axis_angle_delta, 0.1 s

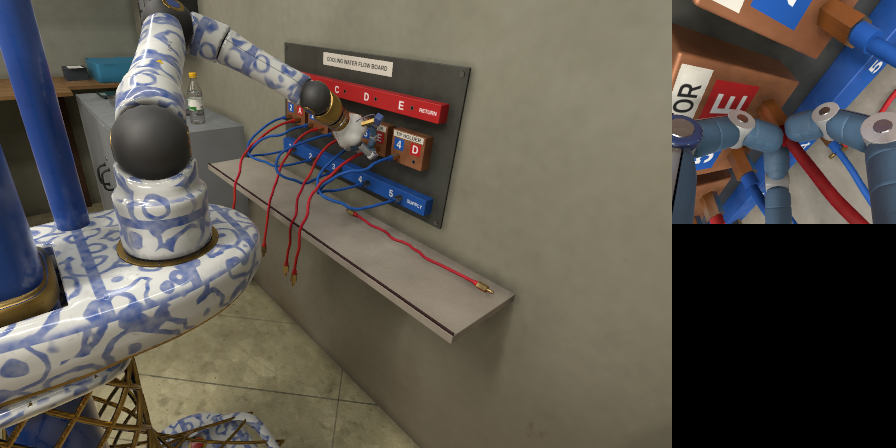R 651 150 995, 79 3 -62, -62 -4 -79, 6, tips 0 -10 130, 12 3 135, -11 0 135. Base. Camera -85 -627 1314, 56 69 -46, 79 -61 4

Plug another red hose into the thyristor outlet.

position: -0.2 0.0 0.0; rotation: 0.50 0.36 -0.79 0.1; gripper: 0.0; thumb: 0.0 0.3 -0.2; index: -1.6 -0.5 -1.1; middle: 1.7 -0.4 -1.2
base: 0.0 0.0 0.0
